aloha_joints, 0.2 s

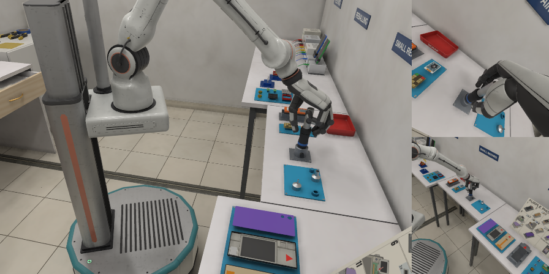R joints 28 24 107 10 15 -23, 646 -281 116, 0 -2 -100, 93 -38 0, 45, tips 21 33 177, 34 99 178, 9 100 178, -14 57 94, -30 55 85. Torso joints 517. Camera 97 -1083 621, 20 83 -52, 98 -21 3
[0.496, 0.417, 1.862, 0.180, 0.253, -0.397, 0.33, 0.021, 0.033, 0.177, 0.034, 0.099, 0.178, 0.009, 0.100, 0.178, -0.014, 0.057, 0.094, -0.030, 0.055, 0.085, 0.517]

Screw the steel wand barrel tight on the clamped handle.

[0.524, 0.428, 1.845, 0.453, 0.307, -0.784, 0.33, 0.021, 0.033, 0.177, 0.034, 0.099, 0.178, 0.009, 0.099, 0.178, -0.014, 0.057, 0.094, -0.030, 0.055, 0.084, 0.517]
